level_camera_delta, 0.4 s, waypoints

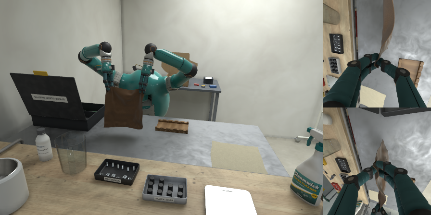R -299 339 1176, 11 94 -32, 16 31 94, 0, tips 0 -7 147, 12 5 148, -12 6 147. L -96 337 1140, -17 94 -29, 15 31 94, 0, tips 0 7 147, 12 -3 148, -12 -4 148. Base. Camera 621, 1 36 93, 100 -3 0

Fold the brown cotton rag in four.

R500505503498500501500t500510496i500491496m500493497 L502506504t500490496i500509496m500508496 B500500500
